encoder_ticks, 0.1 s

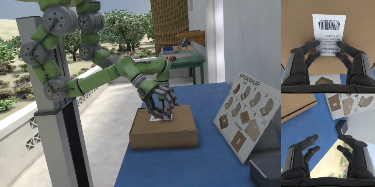R joints -5 -49 55 102 1 -81 53, 470 -251 216, 64 -29 -71, 64 -30 71, 50, tips 19 -33 147, 18 33 147, -18 33 147, -18 -33 147. L joints -27 -14 63 45 38 -116 -28, 453 12 96, 0 0 -100, 5 100 0, 43, tips 18 29 146, 18 -30 147, -18 -30 147, -18 30 147. Torso joints 819. Base. Camera 500 -1163 544, -14 95 -26, 99 11 -12
1992,1496,2670,3211,2065,1123,2655,50,19,-33,147,18,33,147,-18,33,147,-18,-33,147,1746,1885,2769,2563,2483,733,1732,43,18,29,146,18,-30,147,-18,-30,147,-18,30,147,819,0,0,2048

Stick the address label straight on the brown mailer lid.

1989,1498,2670,3209,2062,1121,2661,50,19,-33,147,18,33,147,-18,33,147,-18,-33,147,1747,1888,2760,2561,2478,744,1726,43,18,30,146,18,-30,147,-18,-30,146,-18,30,147,819,0,0,2048
